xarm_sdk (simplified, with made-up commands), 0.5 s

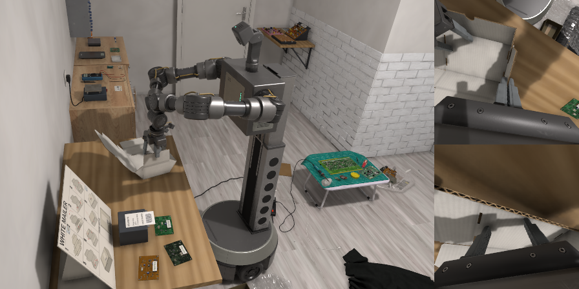R 530 -107 17, 26 25 -94, -70 72 0, 70. L 544 67 131, 0 -4 -100, -15 99 -4, 2. Base. Camera 927 1504 1139, -37 -76 -53, -92 39 8
right.set_servo_cartesian([530.2, -107.0, 17.3, -179.9, 20.8, -135.9])
right.set_gripper_position(540)
left.set_servo_cartesian([544.4, 66.8, 131.4, -177.4, -0.2, -171.3])
left.set_gripper_position(16)
base.move(0.0, 0.0, 0.0)

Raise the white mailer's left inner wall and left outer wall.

right.set_servo_cartesian([529.3, -107.4, 4.2, -180.0, 19.9, -135.5])
right.set_gripper_position(541)
left.set_servo_cartesian([547.1, 65.2, 128.9, -177.1, 0.2, -171.3])
left.set_gripper_position(178)
